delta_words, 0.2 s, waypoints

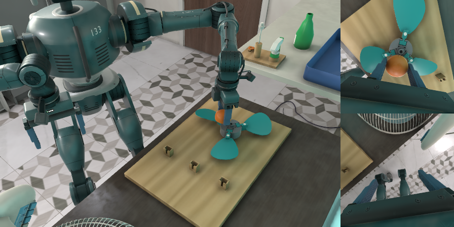R -322 559 589, 0 100 0, -91 0 -42, 110. L 156 666 780, -1 100 -1, 16 0 -99, 55. Base. Camera 779, -3 64 77, 100 4 0

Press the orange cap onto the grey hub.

R up 1 L right 27 down 6 tipaway 0 close 10 B500500500
